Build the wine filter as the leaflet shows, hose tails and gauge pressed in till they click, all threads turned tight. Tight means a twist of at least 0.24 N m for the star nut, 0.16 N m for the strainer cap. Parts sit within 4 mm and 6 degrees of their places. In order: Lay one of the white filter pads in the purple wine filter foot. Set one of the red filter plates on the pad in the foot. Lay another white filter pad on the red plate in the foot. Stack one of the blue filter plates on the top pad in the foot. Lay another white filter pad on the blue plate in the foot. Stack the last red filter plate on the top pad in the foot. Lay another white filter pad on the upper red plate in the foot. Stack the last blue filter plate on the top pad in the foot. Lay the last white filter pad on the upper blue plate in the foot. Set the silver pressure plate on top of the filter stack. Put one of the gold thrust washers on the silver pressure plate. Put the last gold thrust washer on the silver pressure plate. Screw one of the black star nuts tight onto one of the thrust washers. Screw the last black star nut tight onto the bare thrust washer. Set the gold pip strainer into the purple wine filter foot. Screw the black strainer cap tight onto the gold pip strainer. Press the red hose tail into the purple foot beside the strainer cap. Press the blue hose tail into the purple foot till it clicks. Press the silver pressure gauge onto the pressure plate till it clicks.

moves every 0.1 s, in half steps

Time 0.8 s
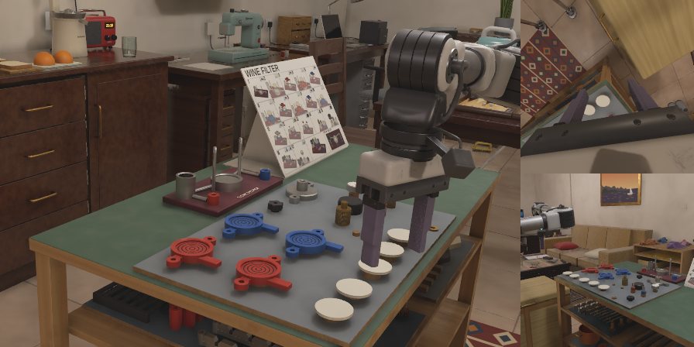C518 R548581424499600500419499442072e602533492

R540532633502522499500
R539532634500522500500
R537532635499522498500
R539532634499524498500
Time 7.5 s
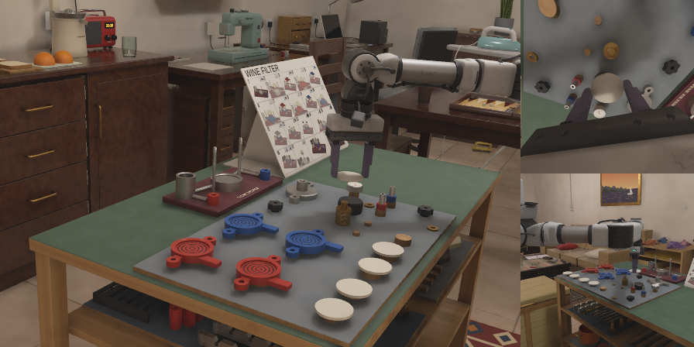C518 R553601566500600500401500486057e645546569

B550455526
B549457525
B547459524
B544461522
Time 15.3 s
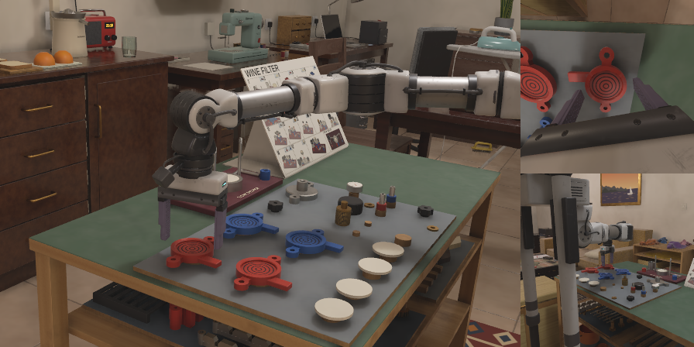C518 R479617501500600500404500526089e555552550

R502524499
R500512500
hold
hold
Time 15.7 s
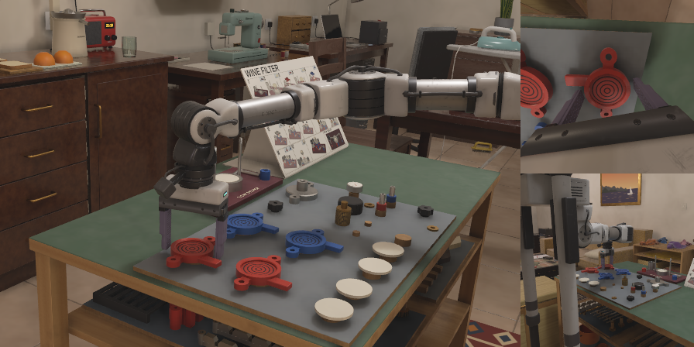C518 R479621500500600500403500526089e555554550

R500500500500500500482
hold
hold
hold
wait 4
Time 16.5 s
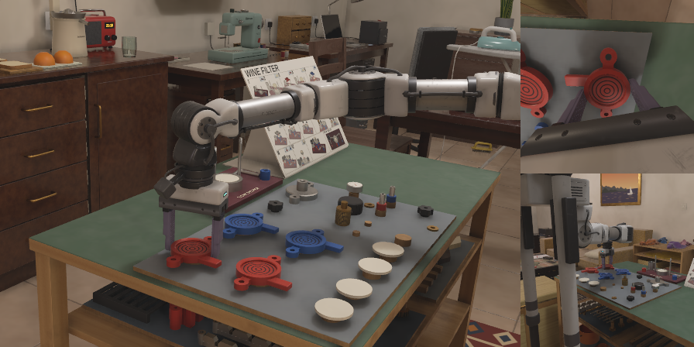C518 R479621500500600500403500526075e555554550

R500488500
R499474504
R501452523
R505438545
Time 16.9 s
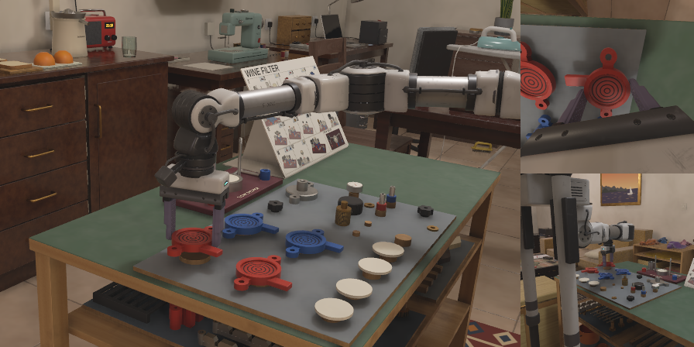C518 R479614503500600500403500526075e555552551

R510434579
R512444606
R512454625
R514460628
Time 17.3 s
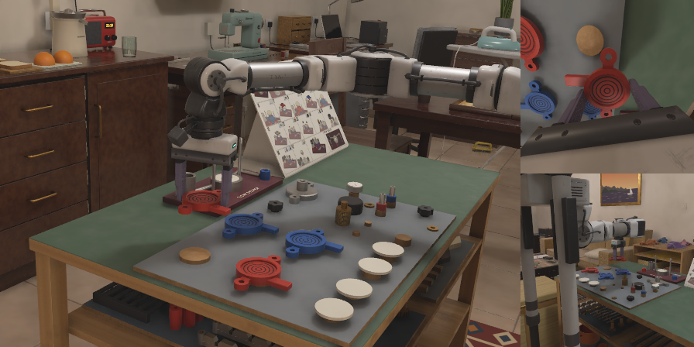C518 R481603524500600500403500526075e560546566

R514462630
R516464630
R514464630
R514462630
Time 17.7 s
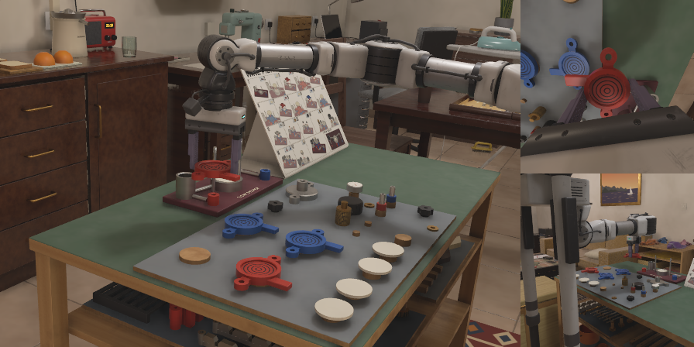C518 R484596550500600500403500526075e569542579

R514462630e539488546
R514462630
R514464628
R513466626
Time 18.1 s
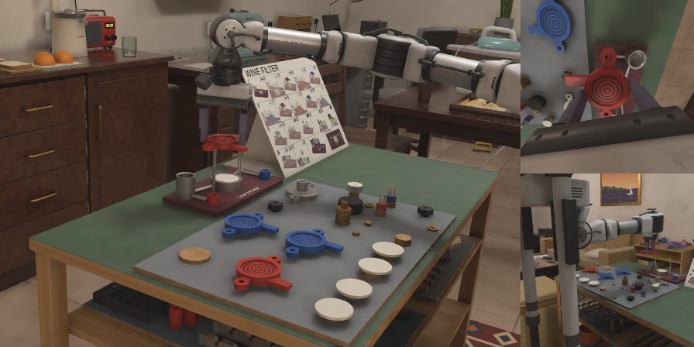C518 R487589576500600500403500526075e576539588

R514478616
R512492597
R506512561
R501526529
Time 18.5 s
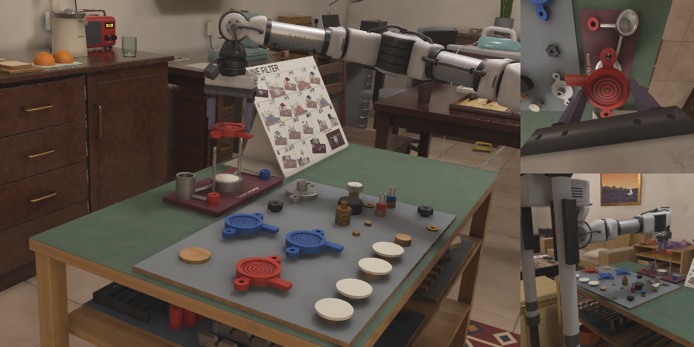C518 R489588593500600500403500526075e579538591

R500526506
R501516502
hold
R500502500
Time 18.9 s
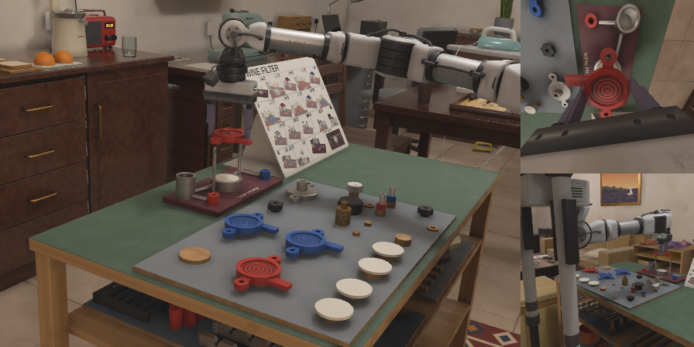C518 R489591594500600500403500526075e579539591

hold
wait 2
R500508500
R499518503
R499530503
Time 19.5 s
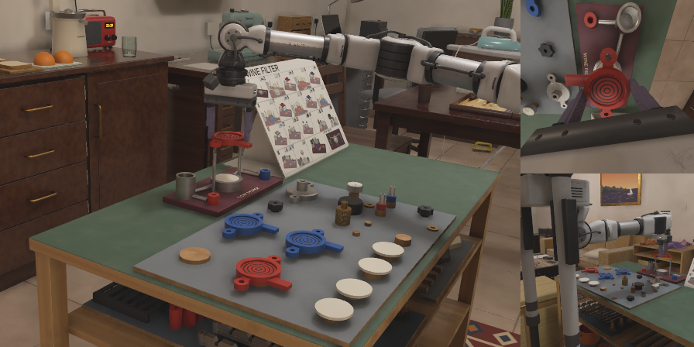C518 R489594594500600500403500526075e579540591

R500536500
R500552500
R500566500
R500574500
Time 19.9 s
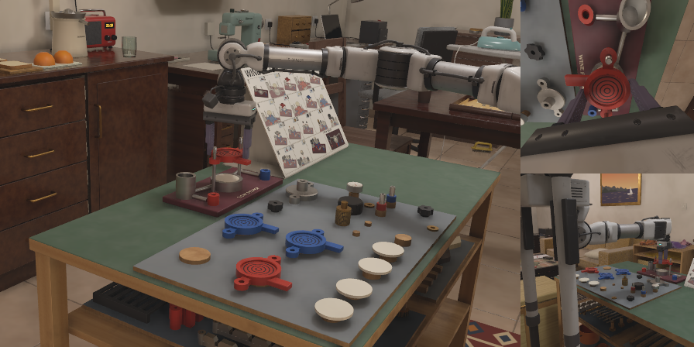C518 R489605594500600500403500526075e579545591

R500570500
R500554500
R500536500500502500511
R500518500
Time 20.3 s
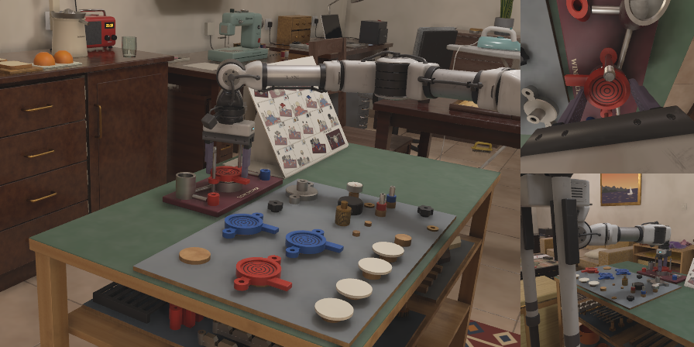C518 R489615594500600500404500527075e579551591

hold
hold
hold
hold
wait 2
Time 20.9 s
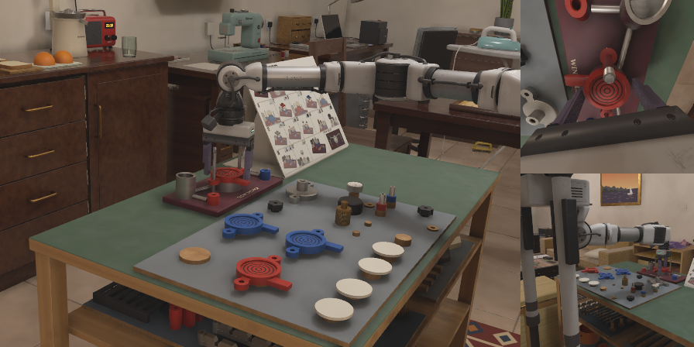C518 R489615594500600500404500527086e579551591

R500488500
R502472499
R505446496
R511424488500500500486
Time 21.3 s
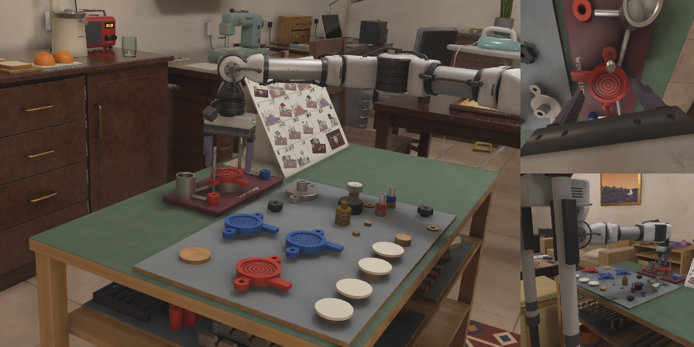C518 R489608593500600500404500527086e580549592

R529412467500502500500
R551418445500504500500
R574452424500508500500e558488546
R586490412499508498500e556506542
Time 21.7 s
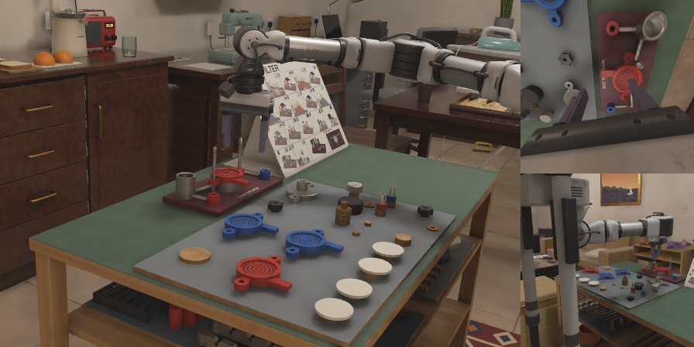C518 R500595582499600501405499530072e588542598

R595514405499508498500
R594522403499508498500
R594520403497510499500
R593522401497510499500
